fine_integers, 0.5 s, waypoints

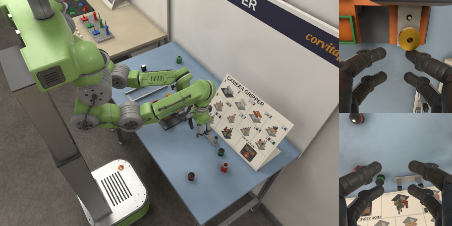R 435 -359 221, 0 0 -100, 10 99 0, 34, tips 18 -25 147, 18 25 147, -18 25 147, -18 -24 146. L 490 -149 104, 0 0 -100, 100 0 0, 24, tips 18 20 147, 18 -20 147, -18 -19 146, -18 20 147. Base. Camera -48 -881 1174, 34 54 -77, 84 -55 -1
43522,-35869,22108,-1644,-31357,-3,3374,1816,-2503,14660,1842,2471,14661,-1842,2466,14662,-1842,-2449,14623,49043,-14882,10413,22262,22164,7,2391,1815,1993,14659,1842,-1999,14683,-1842,-1937,14614,-1842,2027,14668,0,0,0

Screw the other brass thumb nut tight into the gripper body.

43501,-35760,22162,-1645,-31369,30,3379,1749,-2555,14678,1842,2505,14659,-1842,2459,14642,-1842,-2410,14622,52233,-12548,10437,22244,22152,-2,2407,1834,1945,14680,1842,-2002,14690,-1842,-1879,14620,-1842,1957,14624,-19,3,1
